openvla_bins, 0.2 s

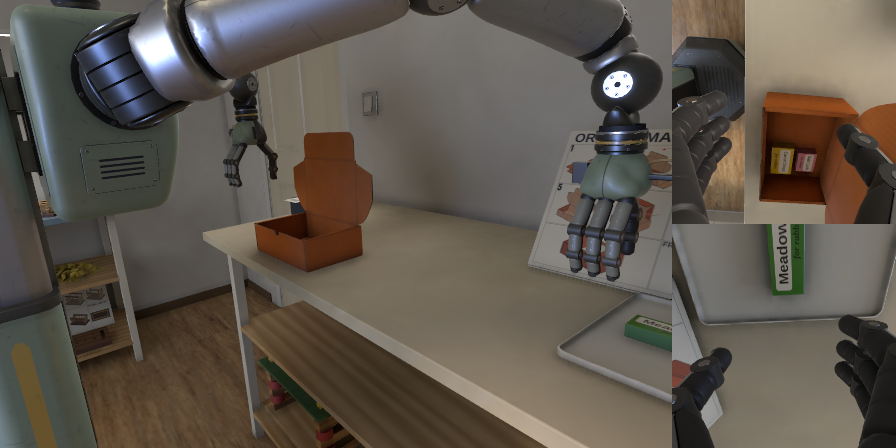R 396 44 597, 8 97 24, -80 21 -56, 93, tips 0 -56 145, 23 54 147, 0 54 147, -23 54 146. L -219 -126 1114, 8 97 25, 79 -21 58, 95, tips 0 57 145, 23 -56 146, 0 -56 147, -23 -56 147. Base. Camera 326, -7 -97 -24

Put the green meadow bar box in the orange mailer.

129 129 127 128 128 128 188 128 128 128 128 128 128 128 128 128 128 128 128 129 128 127 128 128 128 194 128 128 128 128 128 128 128 128 128 128 128 128 127 87 128
